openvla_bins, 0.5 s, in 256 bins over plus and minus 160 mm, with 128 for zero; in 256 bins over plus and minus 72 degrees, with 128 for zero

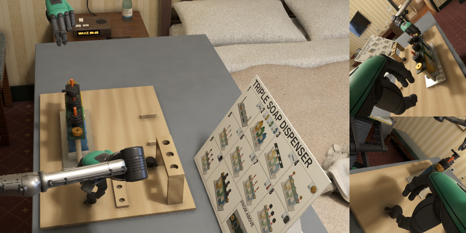R -203 171 1223, -21 68 70, -64 -64 43, 36, tips 15 21 124, 24 72 125, 6 72 125, -10 40 66, -21 39 59. L -356 -238 1557, 14 93 35, -37 -28 89, 20, tips 15 -29 124, 24 -64 126, 6 -64 126, -10 -40 66, -22 -39 60. Base. Camera 902, 4 -82 -56

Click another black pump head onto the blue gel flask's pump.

128 133 132 128 127 128 75 128 134 127 128 125 127 128 125 127 128 128 127 128 128 127 128 128 128 128 128 128 55 128 128 128 128 128 128 128 128 128 128 128 128 128 128 128 128 128 128
